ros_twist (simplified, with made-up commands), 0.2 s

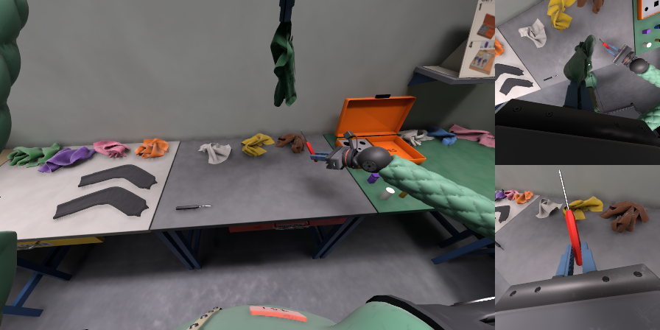R 649 -347 973, 69 55 -47, 61 -79 -2, 15. L 707 -162 1418, 0 0 -100, -57 -82 0, 3. Base. Head -5 44. Camera 143 -13 1441, 71 -6 -70, -9 -100 0

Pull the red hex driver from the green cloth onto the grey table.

right_twist: {linear: {x: -0.063, y: -0.090, z: -0.045}, angular: {x: -0.26, y: 0.45, z: -0.22}}
right_gripper: {position: 0.008}
left_twist: {linear: {x: 0.000, y: 0.000, z: 0.000}, angular: {x: 0.00, y: 0.00, z: 0.00}}
left_gripper: {position: 0.002}
cmd_vel: {linear: {x: 0.000, y: 0.000}, angular: {z: 0.00}}
head: {pan: 0.00, tilt: 0.00}
